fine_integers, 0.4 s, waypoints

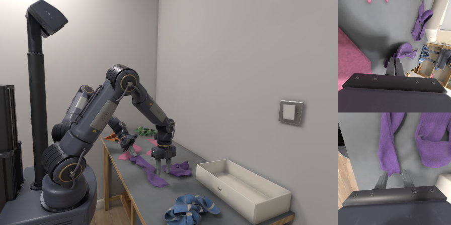R 467 -120 822, -1 0 -100, 99 11 -1, 39. L 417 183 797, 24 -75 -62, 19 -58 79, 3. Base. Camera 94 -906 1231, 44 89 -14, 90 -44 4
46662,-12023,82225,-20853,-23380,167,3925,41699,18296,79680,22112,3500,1627,311,0,0,0

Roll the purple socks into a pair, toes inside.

46882,-11679,81695,-20165,-24049,85,3925,41702,18301,79683,22100,3509,1623,6,4,-1,0
